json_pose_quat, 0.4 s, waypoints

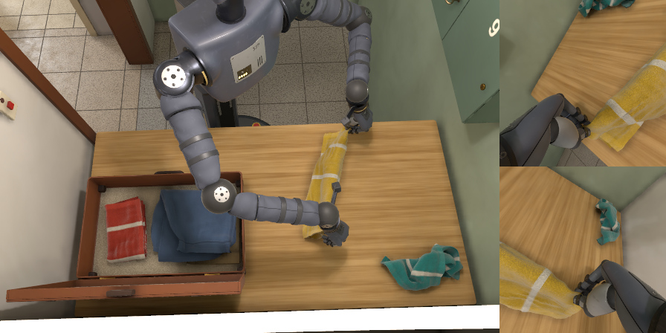R 612 -85 104, -28 -17 -94, 82 48 -33, 0, tips 17 35 125, 22 51 126, 6 48 124, -13 47 121, -27 49 109. L 399 242 103, -31 -13 -94, -87 -37 34, 0, tips 15 -39 124, 22 -53 126, 3 -50 127, -12 -47 122, -28 -49 109. Base. Camera 661 -430 1402, -28 21 -94, 65 76 -2
{"right": {"position": [0.612, -0.085, 0.104], "rotation": [0.082, -0.490, -0.855, 0.146], "gripper": 0.000, "thumb": [0.017, 0.035, 0.125], "index": [0.022, 0.051, 0.126], "middle": [0.006, 0.048, 0.124], "ring": [-0.013, 0.047, 0.121], "little": [-0.027, 0.049, 0.109]}, "left": {"position": [0.399, 0.242, 0.103], "rotation": [0.141, 0.822, -0.544, -0.095], "gripper": 0.000, "thumb": [0.015, -0.039, 0.124], "index": [0.022, -0.053, 0.126], "middle": [0.003, -0.050, 0.127], "ring": [-0.012, -0.047, 0.122], "little": [-0.028, -0.049, 0.109]}, "base": [0.000, 0.000, 0.000]}

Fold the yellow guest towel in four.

{"right": {"position": [0.633, -0.059, 0.080], "rotation": [0.071, -0.485, -0.862, 0.128], "thumb": [0.021, 0.080, 0.098], "index": [0.018, 0.024, 0.111], "middle": [0.005, 0.037, 0.118]}, "left": {"position": [0.412, 0.264, 0.079], "rotation": [0.125, 0.832, -0.535, -0.082], "thumb": [0.022, -0.081, 0.098], "index": [0.018, -0.025, 0.112], "middle": [0.006, -0.035, 0.118]}}
